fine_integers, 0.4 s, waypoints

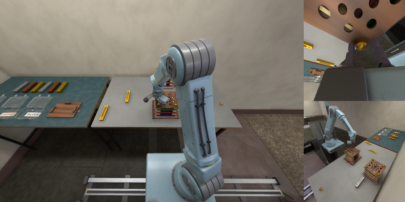R 489 146 162, 0 0 -100, -68 -74 0, 37. Base. Camera 18 184 713, 66 0 -75, 0 -100 0
48946,14592,16173,29266,-11415,-79,3674,0,0,0

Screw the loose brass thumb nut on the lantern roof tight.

47502,14932,16150,31243,2995,-49,3673,-4,9,1
